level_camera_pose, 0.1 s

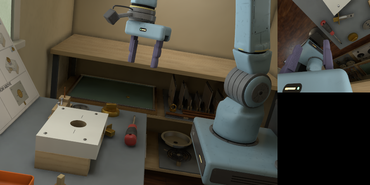R 15 175 759, -3 99 -14, -83 5 55, 53. Camera 411, 5 33 94, 99 -16 0
R504544440497599486417505555053

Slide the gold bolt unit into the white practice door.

R505548439491599489407495537032
